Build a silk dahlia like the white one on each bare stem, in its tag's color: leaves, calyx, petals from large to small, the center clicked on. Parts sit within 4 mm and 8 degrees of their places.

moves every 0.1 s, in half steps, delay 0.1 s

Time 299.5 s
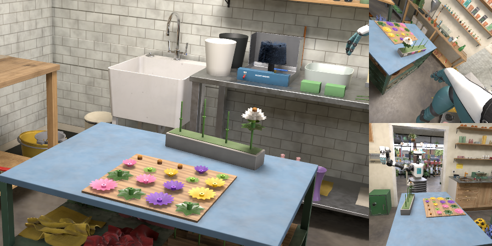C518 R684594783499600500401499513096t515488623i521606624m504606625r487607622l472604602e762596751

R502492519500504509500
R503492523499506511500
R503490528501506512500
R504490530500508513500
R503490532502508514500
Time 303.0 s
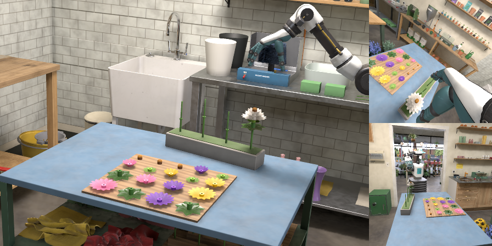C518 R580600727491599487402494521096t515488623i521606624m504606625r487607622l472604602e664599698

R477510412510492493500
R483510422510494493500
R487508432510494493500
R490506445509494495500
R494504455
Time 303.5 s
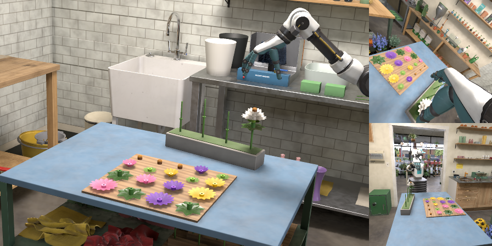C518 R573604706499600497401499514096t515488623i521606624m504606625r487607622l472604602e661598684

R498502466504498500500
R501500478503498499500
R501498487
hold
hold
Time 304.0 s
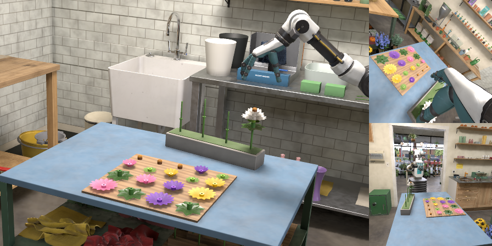C518 R572605700500600500401500512096t515488623i521606624m504606625r487607622l472604602e661597680

hold
hold
hold
R507494494
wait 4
Ri499500500m500490500r500497501
Ri497500500m500466493r500476499l501488505
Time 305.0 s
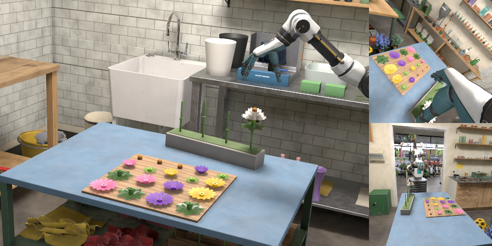C518 R572604700500600500401500512096t515488623i521606624m504606625r487607622l472604602e661598680

Ri495500500m501445471r501442481l504457504
Ri495500500m502450457r502440455l507437481
Rm502472461r503461449l506449456
Rm501492479r502489464l503477457
Rm501497492l500498474
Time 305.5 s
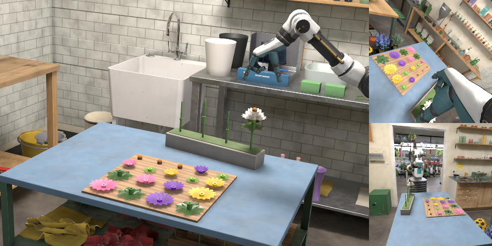C518 R572604700500600500401500512072t515488623i516605624m506545585r489541582l478541586e661598680

Rm500500495r500500495l500501494
Rm500500496l501500498
Rl501500498
Rr500500499
B502500502
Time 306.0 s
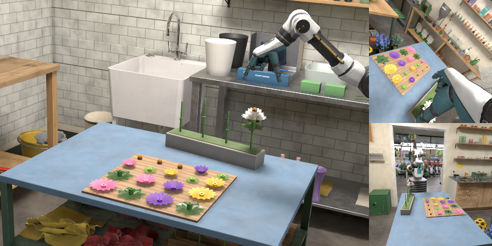C518 R572604700500600500401500512072t515488623i515605624m506544575r490540567l479538561e661598680

B506500508
B511500516
B517501525
B524501532
B529501540
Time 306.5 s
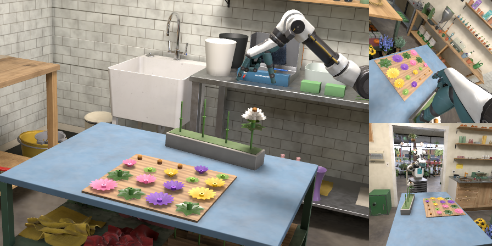C518 R564604691500600499400500507072t515488623i515605624m506544575r490540566l479539560e655598677

B534502546
B538502553
B541503557
B543503561
B545503564
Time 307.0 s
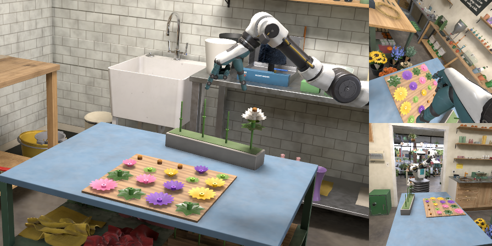C518 R539605662500600500400500490072t515488623i515605624m506544575r490540566l479539560e630598662

R506494496 B548503567
B548504567
B549504567
B547503565
B545503563
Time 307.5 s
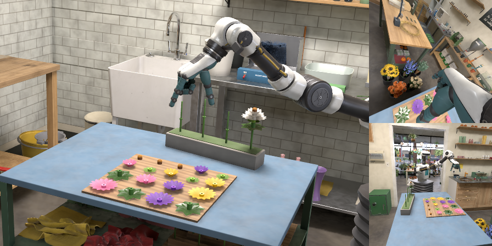C518 R510604608500600500406500465072t515488623i515605624m506544575r490540566l479539560e601598634

B542503559
B539503555
B536502551
B531501544
B527501537
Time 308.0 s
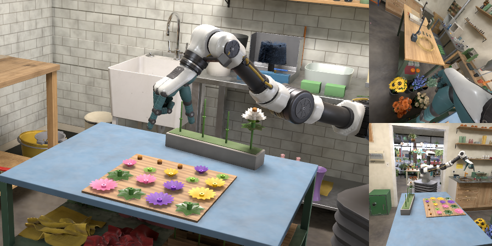C518 R498604562500600500415500447072t515488623i515605624m506544575r490540566l479539560e581598605

B521501530
B515501521
B509500513
hold
hold
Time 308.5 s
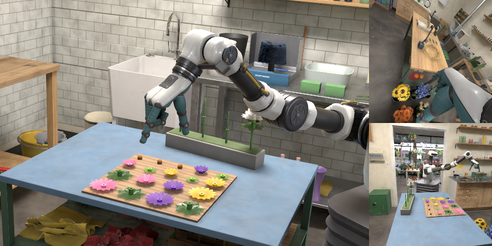C518 R496604542500600500420500440072t515488623i515605624m506544575r490540566l479539560e574598590

B500500500
hold
hold
hold
hold
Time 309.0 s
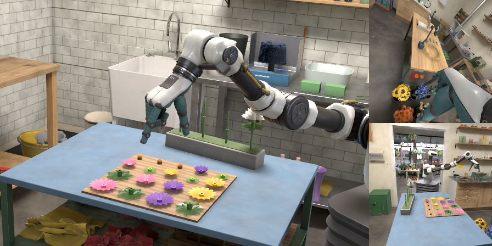C518 R496604543500600500420500440072t515488623i515605624m506544575r490540566l479539560e574598590

R506504501
R504524500e495530497
R503544499e490552493
R501558498501500498500e486570491
R503550499e486570491
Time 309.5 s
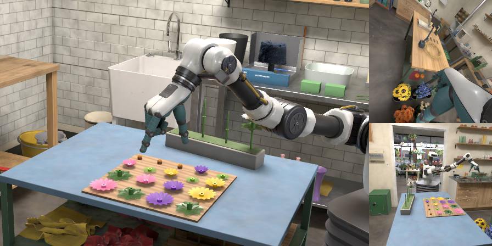C518 R496610542501600500420500440072t515488623i515605624m506544575r490540566l479539560e573604589

R506540501e488562492
R508526502e490550493
R510508502e494528495
hold
R506492501
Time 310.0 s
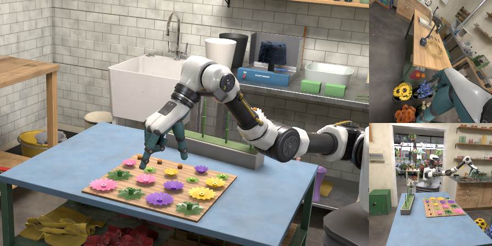C518 R496620542501600500420501440072t515488623i515605624m506544575r490540566l479539560e570619587

R504488502499500502500e501492503
hold
hold
hold
R503500499
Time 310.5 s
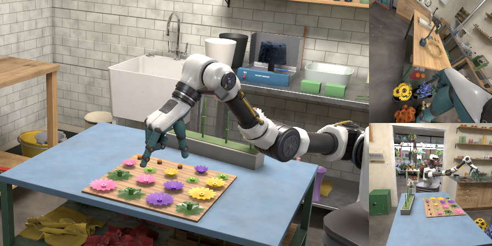C518 R496619543500600500420500440072t515488623i515605624m506544575r490540566l479539560e570619587

hold
hold
hold
hold
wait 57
R499508522500504500500t500506502i500488502
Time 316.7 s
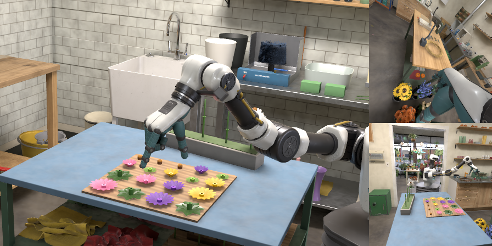C518 R496619543500600500420500440072t515488623i515605624m506544575r490540566l479539560e570619587

R492520547500512500500t500512501i500483498
R478536580497520501500i500484496
R471546601496524500500t500511499i500487487
R469554616496528500500t500509495i501488485
R470554618496528498500t500511489i501489488
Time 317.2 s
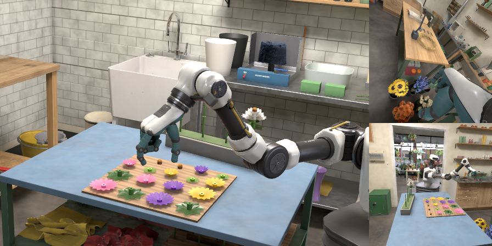C518 R492626556500600498414499450049t515500624i515585619m506544575r490540566l479539560e565633591

R470554618496528498500t500512484i501490495
R470552618496528500500t501510487i501491499
R470554618497528501500t501511492i501495500
R469554620496528500500t501510497i500497500
R468552617496528498500t500502499i501496499m500500499
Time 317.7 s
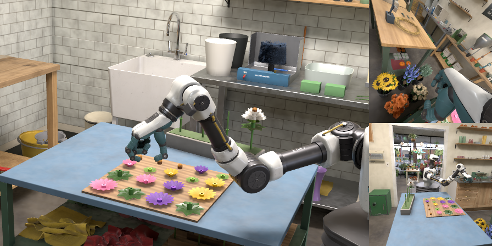C518 R482642589499600494403497475022t517520607i517569608m506544575r490540566l479539560e557652609

R467552619496530498500t500508498i502488495m500500497r500501498l500501498
R467554619496530500500t500501500i500500499m500500499r500501500l500501500
R468554617497530501500t500503500i499503501m500500501
R470554618497528501500t501500501r500500501l500500501
R470552618496528500500
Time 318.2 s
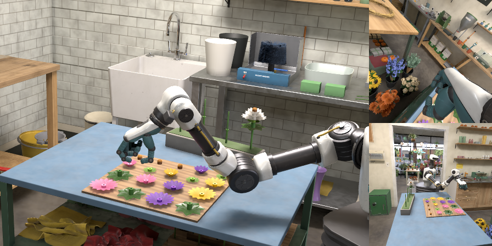C518 R473657620497600491400498501014t517526606i517566607m506543574r490541566l479540560e555664633

R470552618496528500500
R470554618496530500500
R468554617496530500500
R467554619497530501500
R470552618497528501500
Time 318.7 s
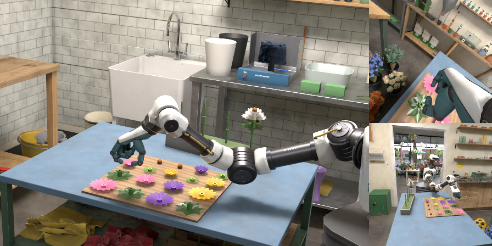C518 R464671650495599487403499526014t517526607i517567608m506544574r490541566l479539560e558667655

R471552616497528501500
R471552616496528500500
R471550610497528503500
R478538587497522501500
R487524558499514502500
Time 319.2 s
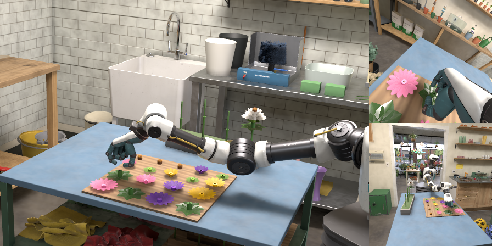C518 R455685678492599485412500548014t517526607i517567608m506544574r490541566l479539560e558663664

R495508526
R501502507502504501500
hold
hold
hold
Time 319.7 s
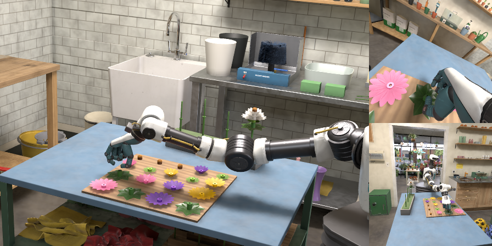C518 R453688684491598485415500552014t517526607i517567608m506544574r490541566l479539560e557659662

hold
hold
R506494496
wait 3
R513500500
R520506500
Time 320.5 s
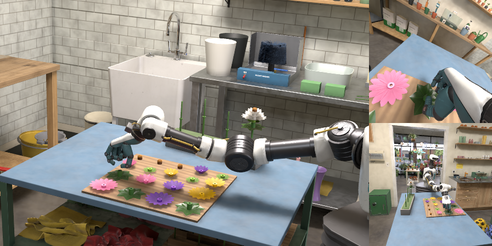C518 R453688684491599485415500552014t517526607i517567608m506544574r490541566l479539560e557659662

R517516501
R511520501
R505520498
R505514498t500505499i501495500
R504508500
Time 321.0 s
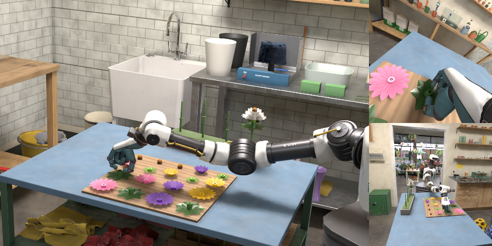C518 R456692684491599485415500552014t517526607i517567608m506544574r490541566l479539560e560664666

R504502500500498500500t500505500i501495500
Ri500495500
R505496498500500500500i500495500
Rt500501500i500495500
Rt500498499i500499499
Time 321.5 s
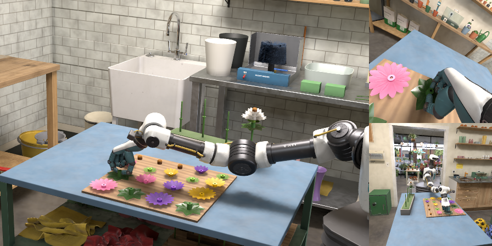C518 R456694684491599485414500552005t517532607i518560608m506544574r490541566l479539560e560664666

Rt500501498i500498498m500500499r500500499l500500499
Rt501503498i501497498m500500497r500500497l501500497
hold
R504484500t501504499i501496499m500500497r500500497
R504464500t500503499i501495498m500500497r500500497l500500498
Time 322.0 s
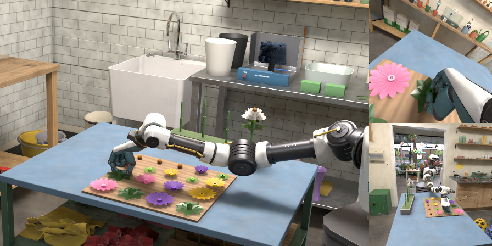C518 R456694684491599485415500552004t518533605i519559607m506544572r490541564l479539557e560664666

R507450490501496503500t499501500i500496499m500500497l500500498
R509448476502488501500m500500497r500500497l500500498
R510450454500476500500m500500497r500501498l500501498
R510450430498462499500t501501499
R514452416500454500500
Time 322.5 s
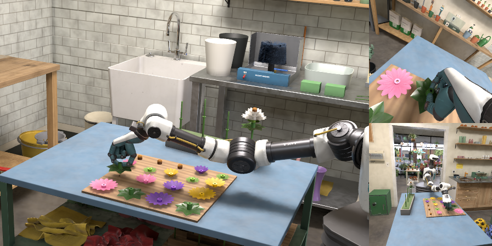C518 R456684679492599485411500545003t517533606i518559608m506544567r490541560l479540555e559662665

R513456418500456500500
R511462433500464500500t500501499
R509470451498472499500
R509480471500482500500
R506490487i501496498
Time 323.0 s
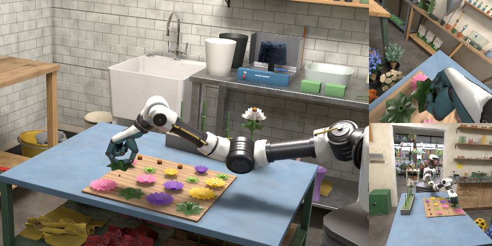C518 R458675661498599484401500513003t518533606i518559608m506544566r490541559l479541554e557661662

hold
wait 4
R504496502
hold
hold
hold
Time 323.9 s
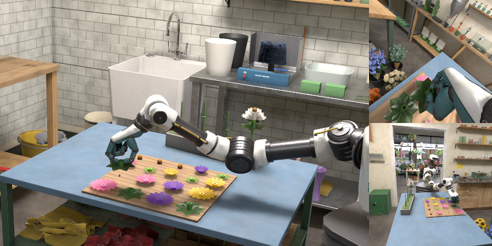C518 R458674660498599483400500509003t518533606i519559608m506544566r490541559l479541554e557660662

R504492500
R504480500499500502500e499484497
R504464500e500466496
R504446500e502448492
R507438499t499500500m500500501e499438488
R505438498e500436487
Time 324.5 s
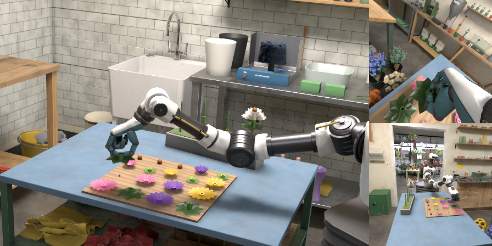C518 R458667660498599483400499509003t518533606i519559608m506544566r490541559l479541554e557655661

R504448500e501440489
R503456499e502444492
R503458499e502446492
R503454499e502446492
R504456500e501448494
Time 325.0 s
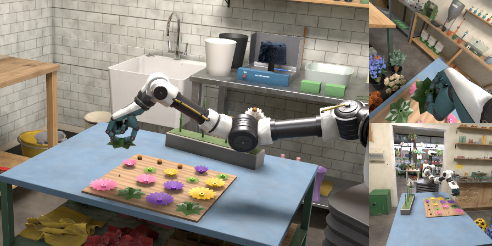C518 R458654660498599483400499509003t517532606i519558608m506544567r490541559l479541554e557640659

R505456498e501448494
R505458498e503448495
R505456498t501501500e503444495
R504460500e502446496
R504470500e503456497
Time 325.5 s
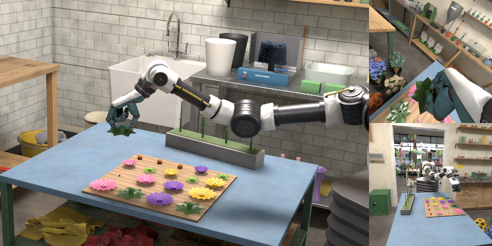C518 R458644660498599483400499509003t517532607i519558608m506544567r490541559l479541554e558628657

hold
hold
hold
hold
R504492500500500500500
